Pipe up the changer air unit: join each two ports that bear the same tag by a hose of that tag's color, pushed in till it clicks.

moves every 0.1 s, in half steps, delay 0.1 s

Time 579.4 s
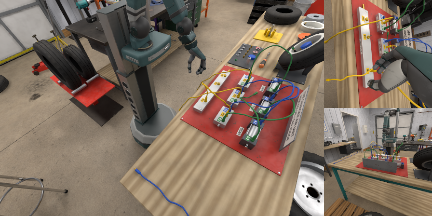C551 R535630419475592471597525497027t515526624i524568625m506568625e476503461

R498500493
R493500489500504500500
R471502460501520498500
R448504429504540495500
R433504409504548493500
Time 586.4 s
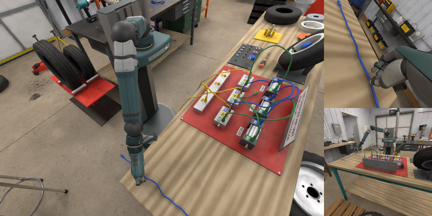C551 R464672293500598482499482402019t514527626i524561625m506562625e461560389

R489438522506476526500t501501499
R484456528509466536500t501507499
R481478531510460540500
R480490533512458542500
R481492534510456540500
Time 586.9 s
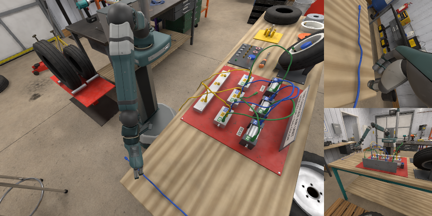C551 R459661300477596486529493405028t515525624i524567625m506568625e461548395

R480492536510456540500
R479492537512456539500
R477492536512454539500
R477494536512454539500
R477492536513454537500
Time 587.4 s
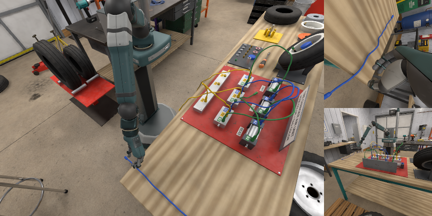C551 R453658309450584479563518425028t515525624i524567625m506568625e460542398

R476494537513452537500
R476492537511452536500
R475494539513452534500
R473492540513452534500
R473494540511450533500
